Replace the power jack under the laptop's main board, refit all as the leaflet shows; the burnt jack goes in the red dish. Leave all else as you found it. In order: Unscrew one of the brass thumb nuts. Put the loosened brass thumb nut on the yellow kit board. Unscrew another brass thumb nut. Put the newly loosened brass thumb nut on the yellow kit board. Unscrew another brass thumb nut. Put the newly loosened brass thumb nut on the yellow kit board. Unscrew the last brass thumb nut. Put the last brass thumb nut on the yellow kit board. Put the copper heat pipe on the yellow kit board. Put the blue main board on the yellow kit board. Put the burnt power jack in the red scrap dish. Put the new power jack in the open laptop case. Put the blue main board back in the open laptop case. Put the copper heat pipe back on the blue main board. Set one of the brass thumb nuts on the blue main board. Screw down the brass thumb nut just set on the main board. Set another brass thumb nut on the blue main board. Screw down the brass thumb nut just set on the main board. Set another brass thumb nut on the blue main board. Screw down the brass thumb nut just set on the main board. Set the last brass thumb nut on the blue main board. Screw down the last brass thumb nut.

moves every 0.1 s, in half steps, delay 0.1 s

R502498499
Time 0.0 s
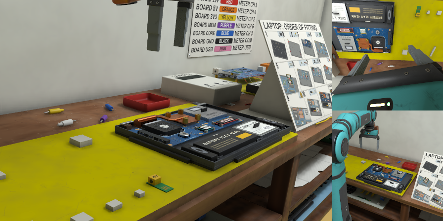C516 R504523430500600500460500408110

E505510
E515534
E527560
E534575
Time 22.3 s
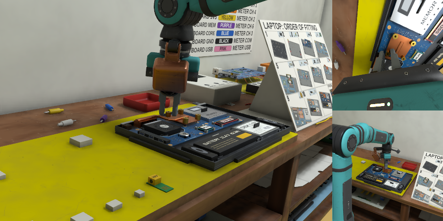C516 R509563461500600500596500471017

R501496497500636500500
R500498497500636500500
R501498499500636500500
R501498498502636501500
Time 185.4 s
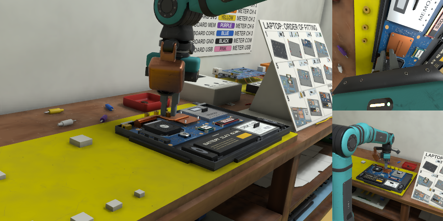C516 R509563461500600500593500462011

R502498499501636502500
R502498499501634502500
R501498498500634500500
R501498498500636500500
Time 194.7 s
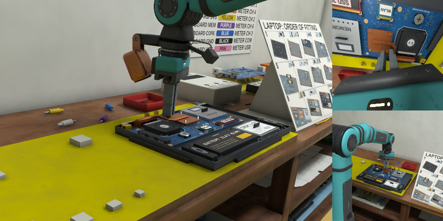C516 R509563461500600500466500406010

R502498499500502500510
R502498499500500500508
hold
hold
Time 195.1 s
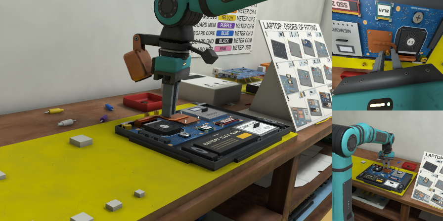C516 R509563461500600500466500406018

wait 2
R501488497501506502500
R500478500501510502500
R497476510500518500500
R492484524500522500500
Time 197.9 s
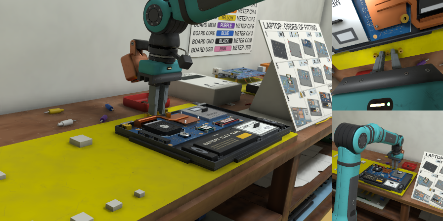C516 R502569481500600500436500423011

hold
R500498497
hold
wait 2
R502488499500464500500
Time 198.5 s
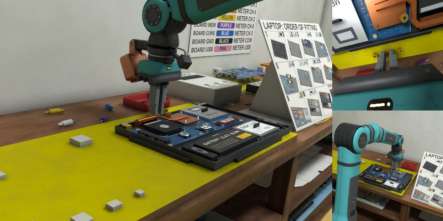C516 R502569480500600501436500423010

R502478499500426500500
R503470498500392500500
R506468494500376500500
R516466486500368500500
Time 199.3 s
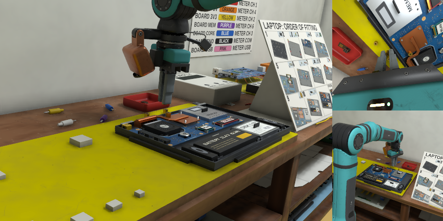C516 R510559474499600500572501430010

R569494446500366497500
R566496448500364497500
R559498453499364498500
R550500462500370500500
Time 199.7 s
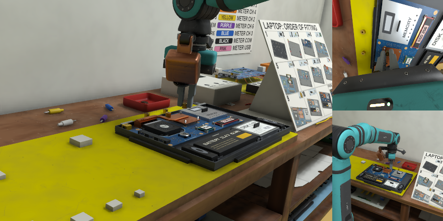C516 R520559466499600501600501496010

R537504471500380500500
R523502481500408498500
R512502490501448498500
hold
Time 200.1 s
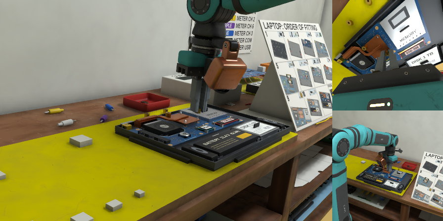C516 R525560462500600500584500554010

R503498499500496500500
hold
hold
hold
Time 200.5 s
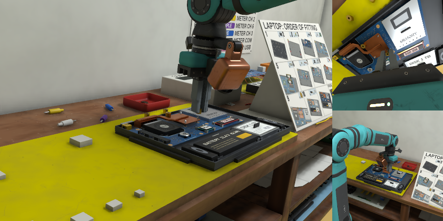C516 R526560463500600500584500554010

R501498498
R499500497
R499504497
R501508498
R501508498
R501508498
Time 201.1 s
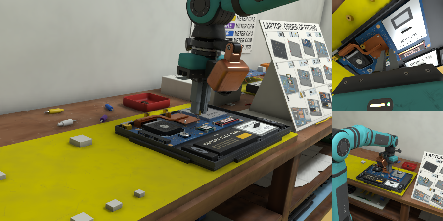C516 R525561462500600500584500554010

R501508498
R501508498500506500500
R501506498500536500500
R501502498500574500500
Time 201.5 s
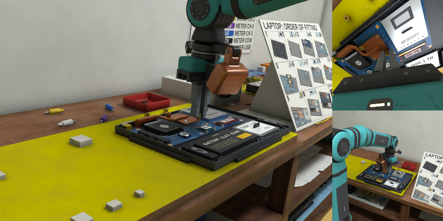C516 R525563463500600500587500549010

R501500498500608500500
R501498498499626502500
R502498498500632502500
R502498498500634502500
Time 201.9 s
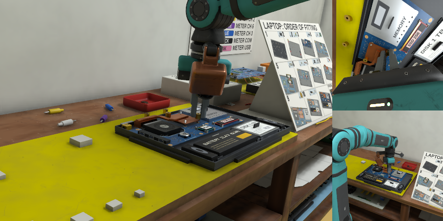C516 R525563463500600500598500480010

R502498498500636500500
R502498499500636500500
R502498499500636500500
R501498499500636500500
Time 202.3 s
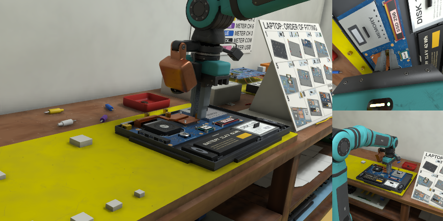C516 R525563463500600500551500414010

R501498498500636500500
R503498499500634500500
R502498498500634500500
R502498498500636500500
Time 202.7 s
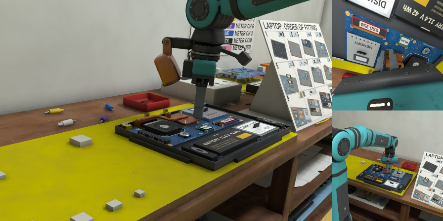C516 R525563463500600500461500408010

R501498497500636500500
R501498497500636500500
R503498497500636500500
R502498497500636500500
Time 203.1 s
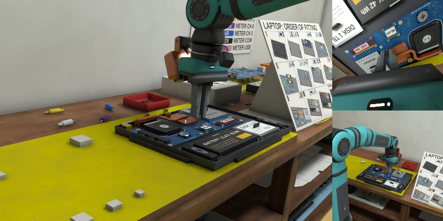C516 R525563463500600500409500458010

R502498496500636500500
R502498498500634500500
R502498498500634500500
R502498498500636500500
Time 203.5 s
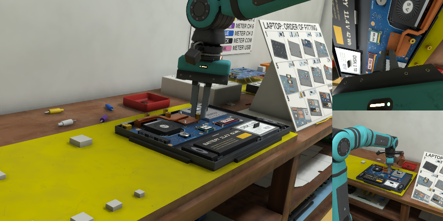C516 R525563463500600500408500539010

R501498497500636500500
R500498497500636500500
R501498499500636500500
R501498498500634500500
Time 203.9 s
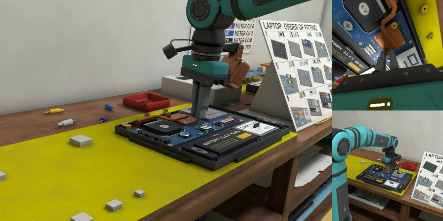C516 R525563463500600500478500597010

R501498498500626500500
R500498498500610500500
R502498498500574500500
hold
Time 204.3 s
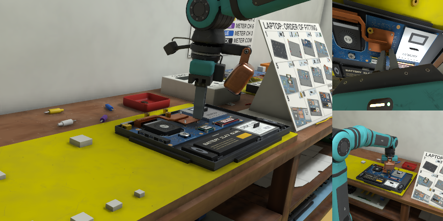C516 R525563463500600500537500593010

hold
hold
hold
R501498497500502500510
R501498497500502500507
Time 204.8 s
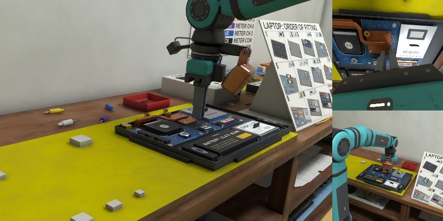C516 R525563462500600500539500592020

hold
hold
R502498499500486500500
R500498500500462500500
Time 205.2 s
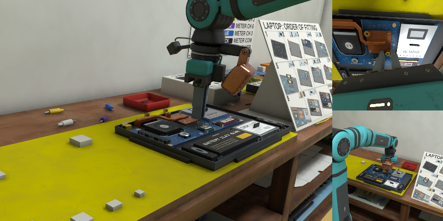C516 R525563462500600500538500593017

R500496500500428500500
R500496500500398500500
R502496498500378500500
R502498498500368500500
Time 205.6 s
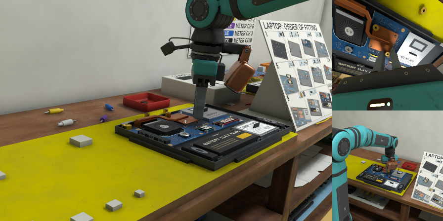C516 R525563463500600500474500597017

R500498498500366500500
R501498498500364500500
R501498498502366501500
R501498499501366501500
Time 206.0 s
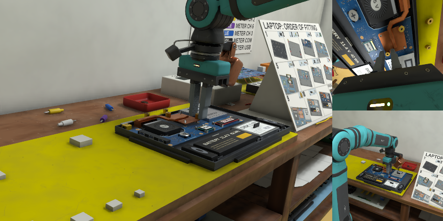C516 R525563463500600500416500555017

R502498499501366502500
R502498499500364500500
R502498500500364500500
R502496498500366500500
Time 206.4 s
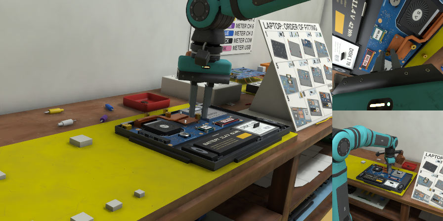C516 R525563463500600500403500475017

R500496498500366500500
R501496498500366500500
R501498498500364500500
R502498499500366500500
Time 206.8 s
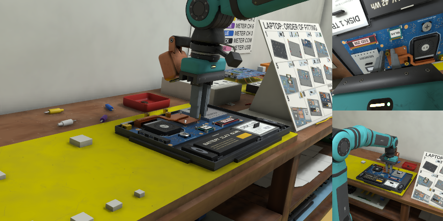C516 R525563462500600500453500412017

R502498499500366500500
R502498499500366500500
R502498500500364500500
R500498498500364500500
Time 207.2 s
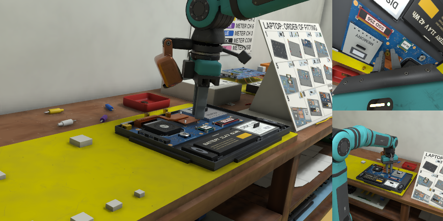C516 R525563463500600500533500406017

R501498498500366500500
R501498498500366500500
R501498499500366500500
R502498499500364500500
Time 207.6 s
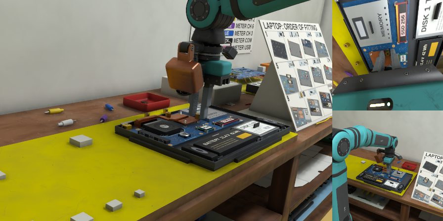C516 R525563462500600500592500461017

R502498499500364500500
R502498500500374500500
R500498498500394500500
R500498498500422498482
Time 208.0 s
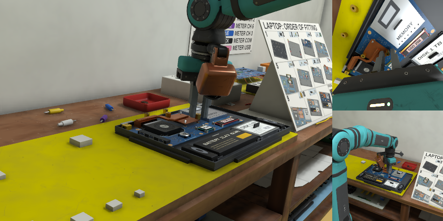C516 R525563463499600500590501543017

R501498498501454498500
hold
hold
R501498498500514500500
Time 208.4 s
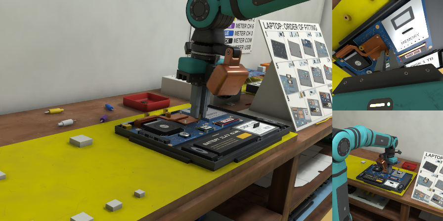C516 R525563463500600500584500555010

R501498498500550500500
R501498498500586500500
R501498498500614500500
R501496498499628502500
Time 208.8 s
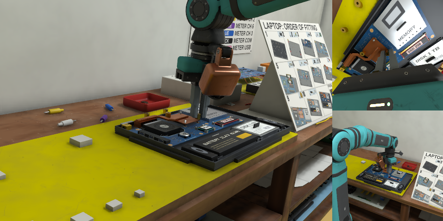C516 R525563463500600500599500515010

R500496498500634502500
R500496498500636502500
R501496498500636500500
R502496499500636500500
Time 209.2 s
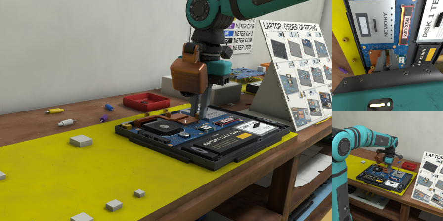C516 R525563463500600500578500437010

R502496499501634502500
R501496498502634501500
R501496498500636500500
R501496498500636500500
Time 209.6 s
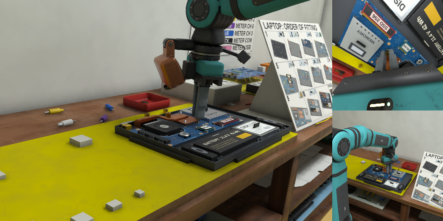C516 R525563463500600500506500400010

R500496498500636500500
R502496498500636500500
R501496497500636500500
R502496499500636500500
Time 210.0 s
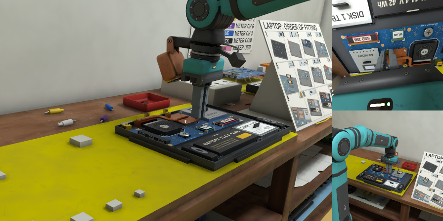C516 R525563463500600500422500437010

R501496499500634500500
R501496498500636500500
R501496498500636500500
R500496498500636500500
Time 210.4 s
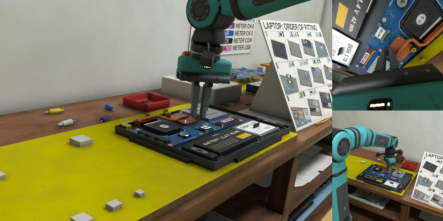C516 R525563463500600500400500505010

R500496498500634500500
R501496498500636500500
R501496497500636500500
R502496499500636500500
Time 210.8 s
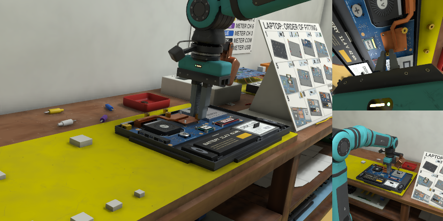C516 R525563463500600500437500577010

R501496498500634500500
R501496498500632500500
R501496498500624500500
R500496498500602500500
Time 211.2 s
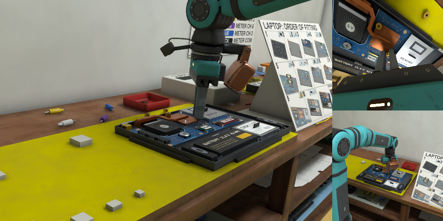C516 R525563463500600500513500599010

R500496498500562500500
hold
hold
hold
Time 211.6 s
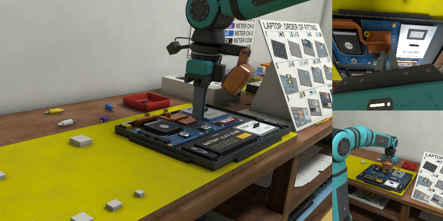C516 R525563463500600500539499592010

R502496499500500500510
R502496499501500502507
R502496499499498503500
R501498497500470500500
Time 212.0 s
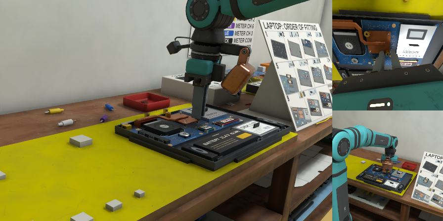C516 R525563463500600500539500592017

R501498497500432500500
R499498498500396500500
R502498500500376500500
R502498500500368500500
